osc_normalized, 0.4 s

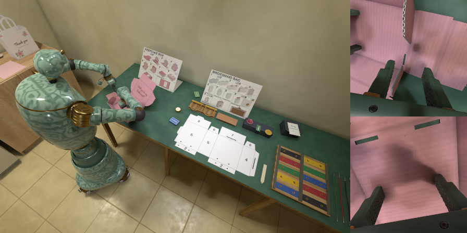R 420 -93 15, 0 0 -100, -98 18 0, 80. L 455 85 96, 4 -35 -94, 22 92 -33, 44. Base. Camera -58 -972 1109, 49 38 -78, 65 -76 3

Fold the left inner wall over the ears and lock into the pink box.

[0.000, 0.000, 0.000, 0.000, 0.000, 0.000, -0.45, 0.090, 0.565, -0.126, 0.348, 0.040, 0.036, -0.14, 0.000, 0.000, 0.000]
